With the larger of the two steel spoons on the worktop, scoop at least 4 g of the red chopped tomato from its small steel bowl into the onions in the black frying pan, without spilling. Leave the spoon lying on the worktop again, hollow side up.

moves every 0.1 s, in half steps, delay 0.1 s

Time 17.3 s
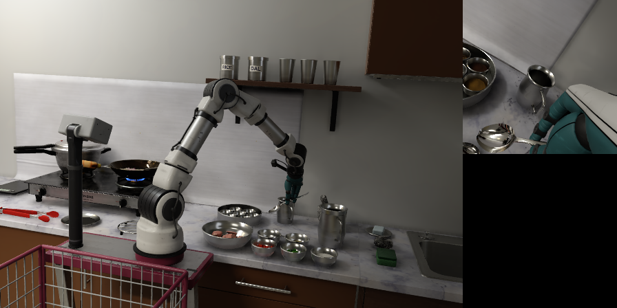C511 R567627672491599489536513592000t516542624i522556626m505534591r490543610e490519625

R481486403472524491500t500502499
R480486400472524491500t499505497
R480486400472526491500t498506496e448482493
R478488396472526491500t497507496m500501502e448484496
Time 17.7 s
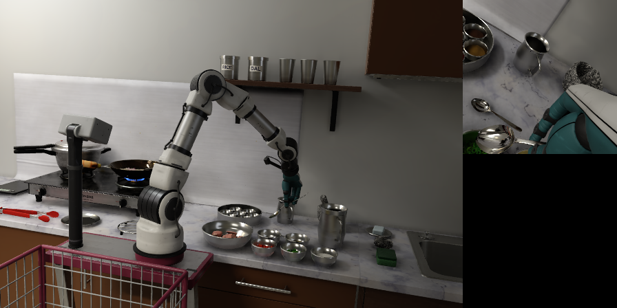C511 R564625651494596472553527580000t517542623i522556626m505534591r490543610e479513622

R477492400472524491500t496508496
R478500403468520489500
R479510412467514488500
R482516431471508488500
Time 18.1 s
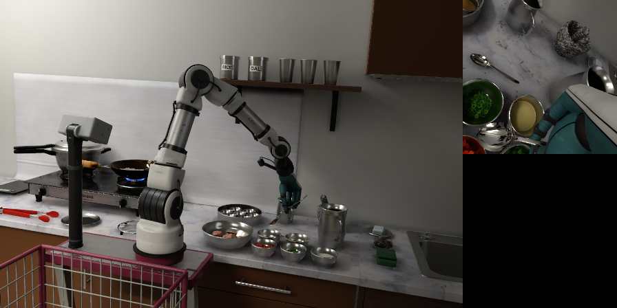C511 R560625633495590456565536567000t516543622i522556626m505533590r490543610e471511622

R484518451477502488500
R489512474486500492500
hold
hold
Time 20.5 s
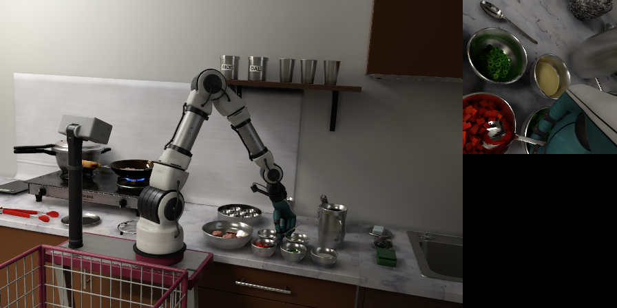C511 R555647622488591461568536563000t516543622i522556626m505533590r490543610e487514615

R492514487530506513500e543504422
R490510490527504510500e537504425
R488508496521504508500e526504442
R483504502514502505500
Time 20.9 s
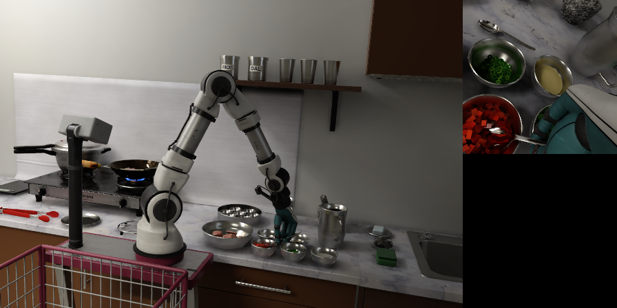C511 R554650621480595477568530567000t516543622i522556626m505533590r490543610e494515601

R481502508
R480498510503500500500
R480498510
R480498510503500502500
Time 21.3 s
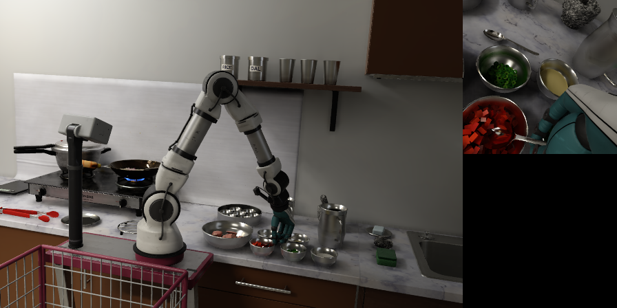C511 R550651624478596482568528568000t516543622i522556626m505533590r490543610e493514599

R479498512
R480498510504500501500
R480498510506500502500
R482498504512502507500
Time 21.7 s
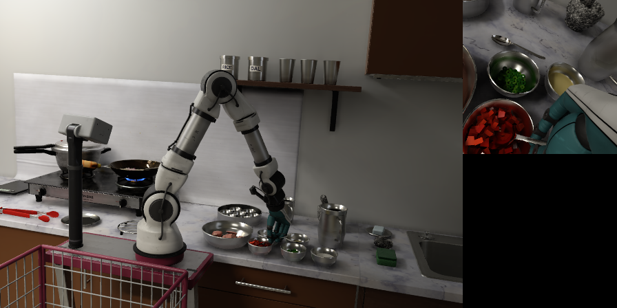C511 R547651626477596485567527569000t516543622i522556626m505533590r490543610e493514598

R486496502520502513500
R495494496527502520500
R502496494528500526500
R508498489527500530500
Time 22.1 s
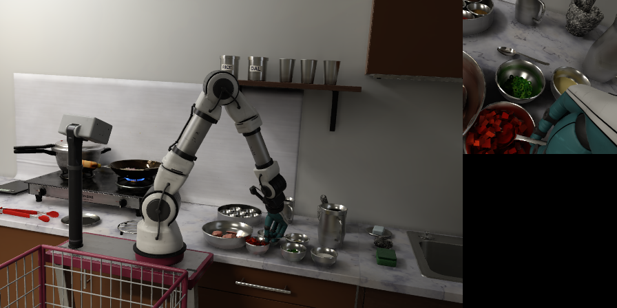C511 R545651627464593500565525572000t516543622i522556626m505533590r490542610e498516592

R514500485526500532500
R518498483526502532500
R518496483524500531500
R516492485523500532500
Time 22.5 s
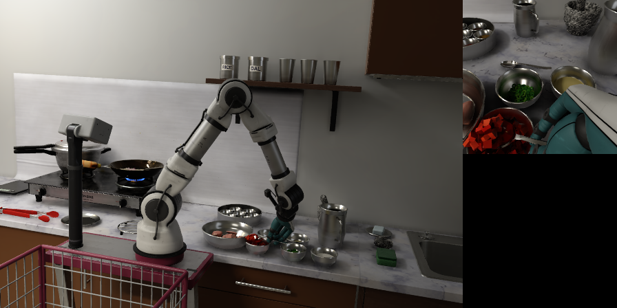C511 R548650625445582516559525577000t516543622i522556626m505533590r490542610e510523587

R516488485523500532500
R515486486523500530500
R511484488519500524500
R506488492511500516500
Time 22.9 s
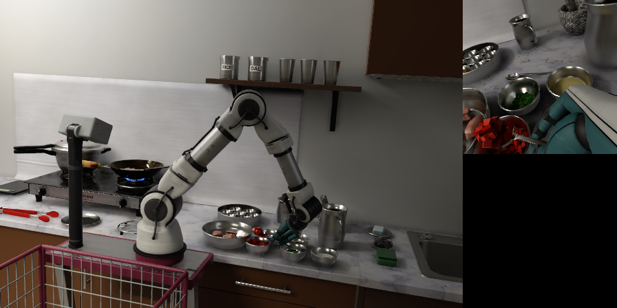C511 R550648623430567526554525580000t516543622i522556626m505533590r490542610e520531583

hold
R497496500502500501500
hold
hold
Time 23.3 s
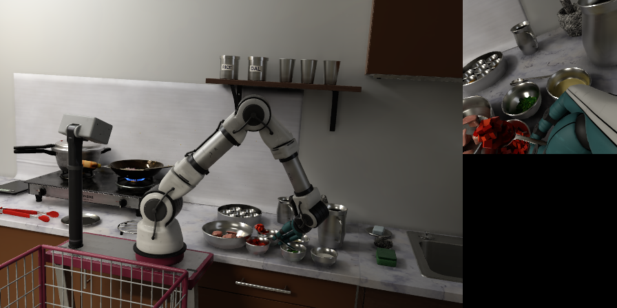C511 R551647622427562528553525581000t516543622i522556626m505533590r490542610e521532582

hold
hold
hold
hold
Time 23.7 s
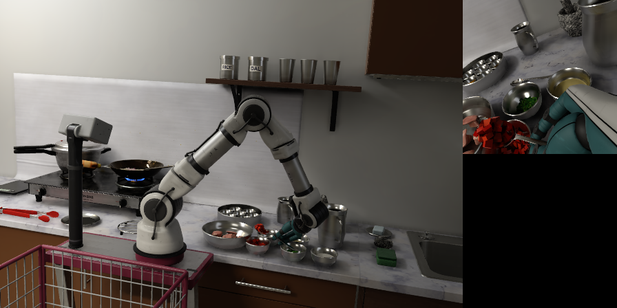C511 R551647622427562528553525581000t516543622i522556626m505533590r490542610e521532582

hold
R495480506
R492462514
R484440528
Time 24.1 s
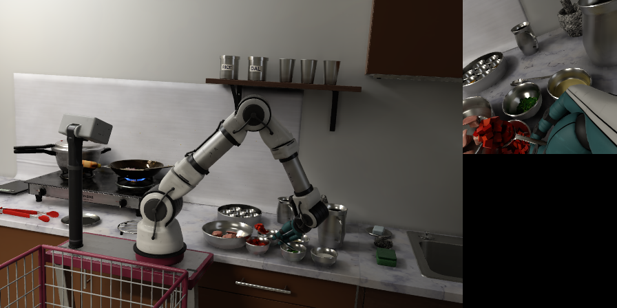C511 R550644624427563528553525581000t516543622i522556626m505533590r490542610e519530583

R480430540
R474426551502502501500
R470430560
R467438568
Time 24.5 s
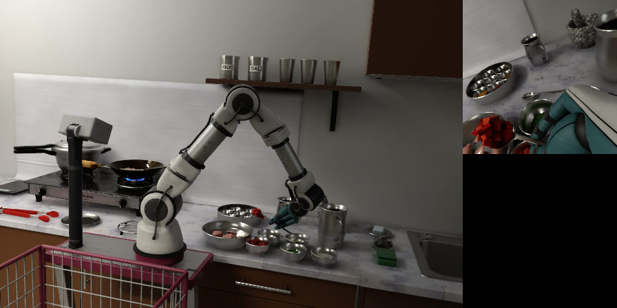C511 R546632632427562529553525581000t516543622i522556626m505533590r490542610e508521588

R465444574
R463448575
R463450580
R461450581
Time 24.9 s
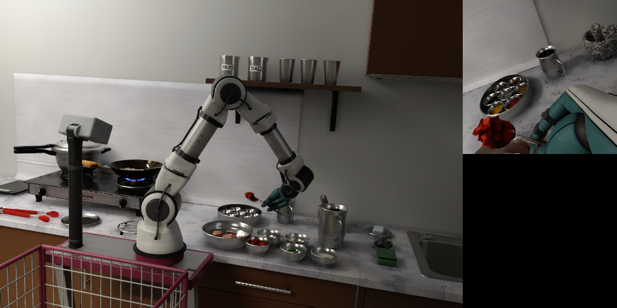C511 R539620650427562529553525581000t516543622i522556626m505533590r490542610e497516594

R460448583
R460448583
R461448581
R460448583
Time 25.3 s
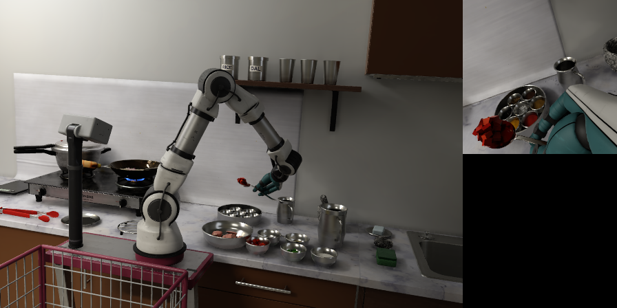C511 R531610667427562529553525581000t516543622i522556626m505533590r490542610e488512599

R459448582
R456450582
R453452582
R447452583501502498500
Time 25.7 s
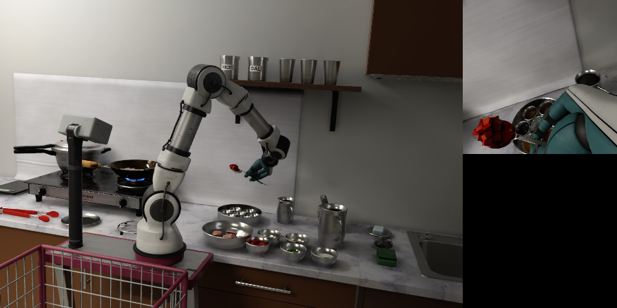C511 R522600684427562529553525581000t516543622i522556626m505533590r490542610e480510602

R442454584
R437458583
R434464581500500500500
R427468577498500499500
